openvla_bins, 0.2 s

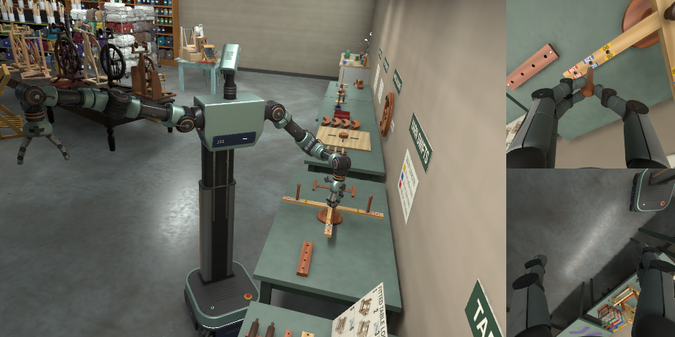R -761 -38 1313, -5 90 43, 90 -14 41, 126, tips 0 -75 146, 12 74 147, -12 74 147. L 420 186 1856, -5 90 43, 77 -24 59, 10, tips 0 12 145, 12 -14 146, -12 -15 147. Base. Camera 1170, 5 -90 -43

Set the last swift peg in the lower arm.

128 128 128 128 128 128 255 128 128 128 128 128 128 128 128 128 124 129 135 128 128 128 0 128 128 128 128 128 128 128 128 128 128 128 128
